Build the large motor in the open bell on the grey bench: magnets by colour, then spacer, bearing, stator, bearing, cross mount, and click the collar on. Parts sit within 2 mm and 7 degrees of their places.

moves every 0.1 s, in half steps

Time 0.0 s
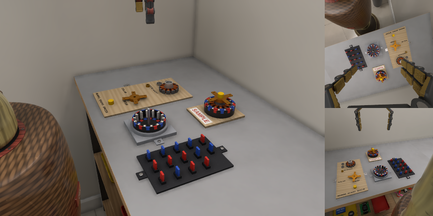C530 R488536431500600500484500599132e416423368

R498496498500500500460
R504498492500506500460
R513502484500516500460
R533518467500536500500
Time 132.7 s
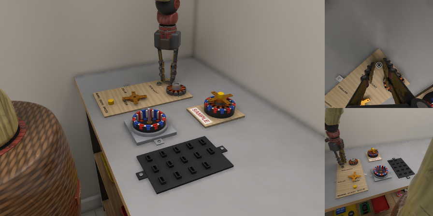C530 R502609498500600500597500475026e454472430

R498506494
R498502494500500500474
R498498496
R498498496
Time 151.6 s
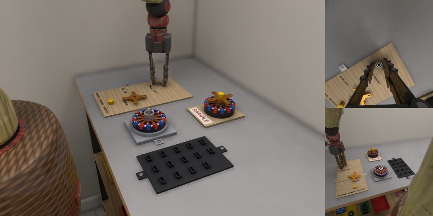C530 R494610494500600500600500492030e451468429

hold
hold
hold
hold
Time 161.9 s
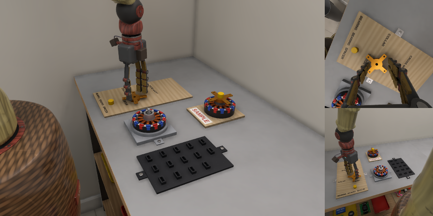C530 R473608465500600501554499584062e440453413

R498508498500500500460
R498500498500500500460
R498496498500500500460
hold
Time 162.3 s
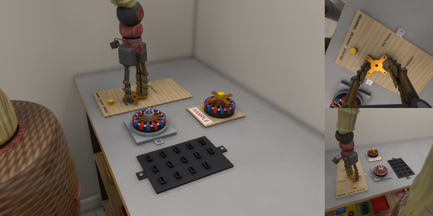C530 R473610465500600500554500584062e440454414

hold
R500496498500500500460
R498496498500500500460
R498496498500500500490
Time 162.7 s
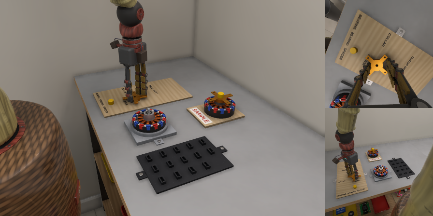C530 R473610465500600500554500584050e440454414

R498496496500500500490
R500496496500500500490
hold
R498484498
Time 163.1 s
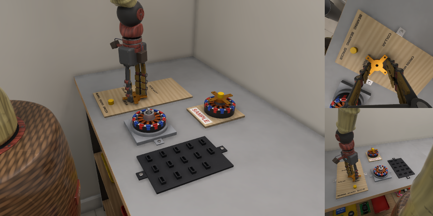C530 R473610465500600500554500584049e440454414

R500470492502498500500
R509446470502494500500
R518430441500492500500
R527418417500488500500
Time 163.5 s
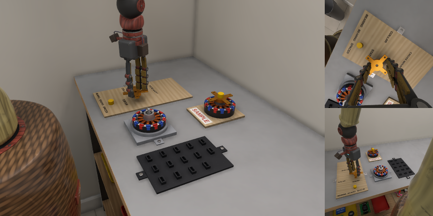C530 R475603461500600501552499585049e438447406

R532424399498486500500
R536446391498484500500
R536472391496484500500
R534490393496484500500
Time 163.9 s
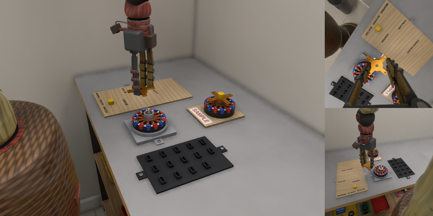C530 R483589439500600502542498591049e436438390

R532496399496486500500
R525498419498488498500
R514500445498492498500
R505508472
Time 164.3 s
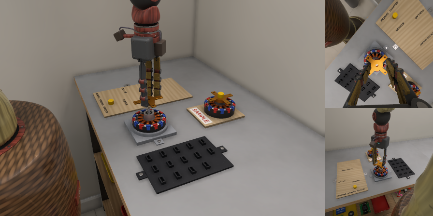C530 R488589422500600501534499594049e437437383

R502514490
R500512498
hold
R498496496
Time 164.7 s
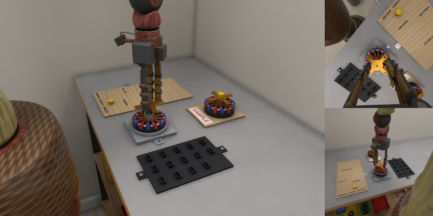C530 R489592422500600500534500594049e439438384

hold
hold
hold
hold
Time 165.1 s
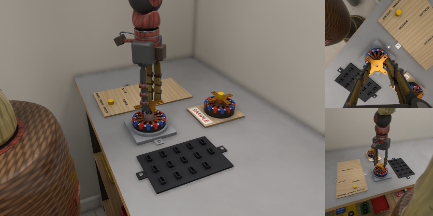C530 R488592421500600500534500594049e438438383

hold
hold
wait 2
R498504498
R498510498
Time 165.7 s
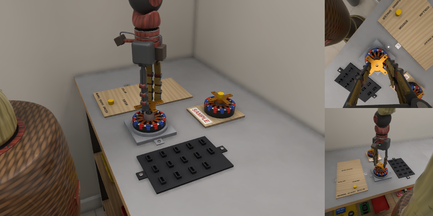C530 R488592421500600500534500594049e439438384

R498512498498500500500
R498508498
R498510498
R498512496
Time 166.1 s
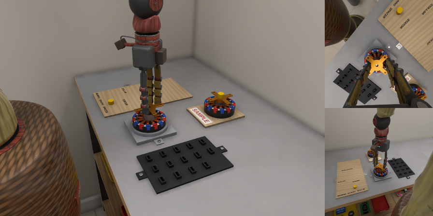C530 R488595421500600499534501594049e440439385

R498514498
R498512498
R498508498
R498504498
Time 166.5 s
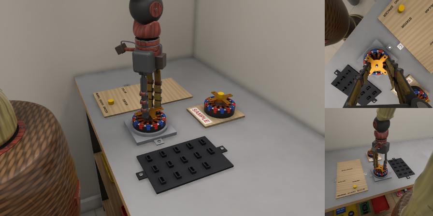C530 R488598421500600499534501594049e442441387

hold
hold
hold
R498496498500500500510
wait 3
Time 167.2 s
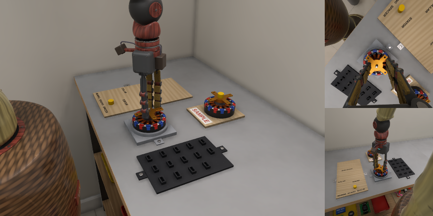C530 R488598421500600499534501594049e442441387

hold
hold
hold
hold
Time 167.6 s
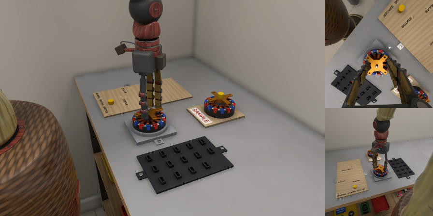C530 R488598421500600499534501594060e442441387

R500494498
R500480498
R498466498
R488460506
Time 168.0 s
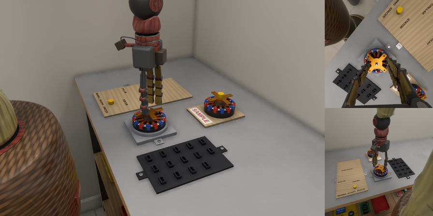C530 R488594422500600499534501594059e440439385

R473464519500500500469
R448476548
R425488571502500500500
R409498585
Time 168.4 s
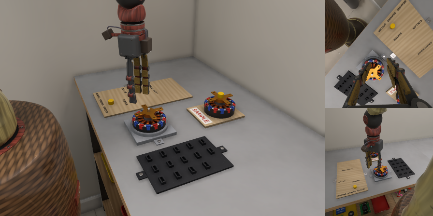C530 R479590430501600499534501594054e433437387

R405500590
R405508590
R409522585
R423546571
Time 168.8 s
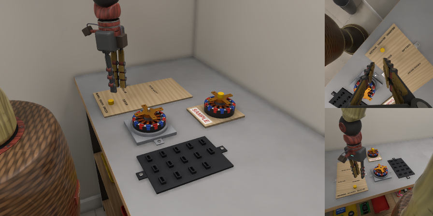C530 R458594451501600499534500594028e427439396

R442564552
R469560527
R488542508
R498518498504500502500
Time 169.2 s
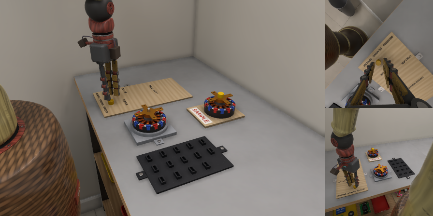C530 R452605457500600499534500594028e428445407

R498506494
hold
hold
hold
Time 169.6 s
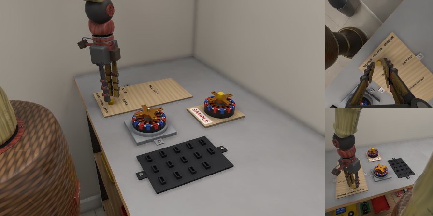C530 R452605456500600500534500594028e428446407

hold
hold
R500502498
R500508498
R498514498
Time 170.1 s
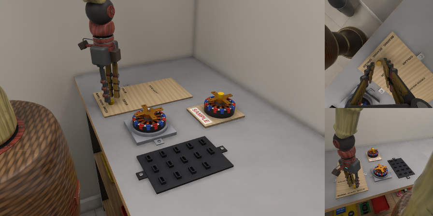C530 R452606456500600500534500594028e429447408

R498512498
R498510498
R500504498500500500472
R498500498
